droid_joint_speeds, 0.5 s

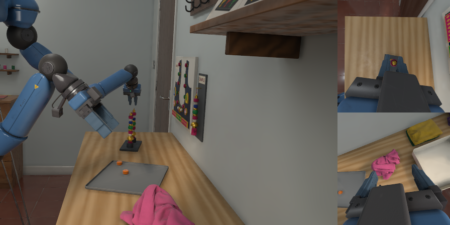R joints 3 10 138 2 -103 -1, 536 -230 315, 70 0 -71, 0 -100 0, 94. L joints 47 41 76 -23 -90 37, 466 757 252, 0 57 -82, 100 -1 0, 21. Torso joints 711. Camera 720 -1113 515, -2 99 -16, 100 3 5

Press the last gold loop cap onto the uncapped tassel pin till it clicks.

[0.00, 0.00, -0.01, 0.00, 0.00, 0.00, 0.00, 0.18, -0.28, 0.72, 0.07, -0.36, -0.30, 0.78, 0.000]
